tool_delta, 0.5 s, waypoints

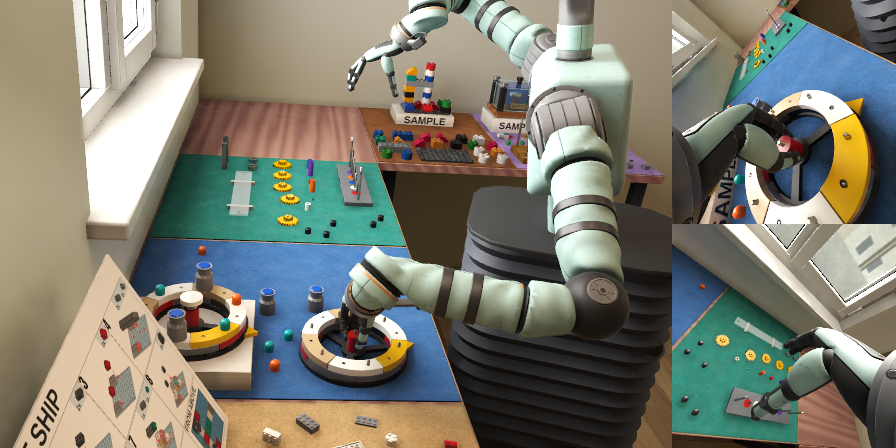R 112 372 1479, 0 100 0, -96 0 26, 81, tips 13 -10 103, 18 89 104, 3 90 105. L 84 646 926, 1 100 2, 33 2 -94, 17, tips 13 -24 104, 18 -55 105, 3 -53 105. Base. Camera 1428, 3 43 90, 100 -8 0

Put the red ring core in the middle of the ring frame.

R500500500500500500500 L498500494500500500515t500508500i500493500m500491500 B500500500
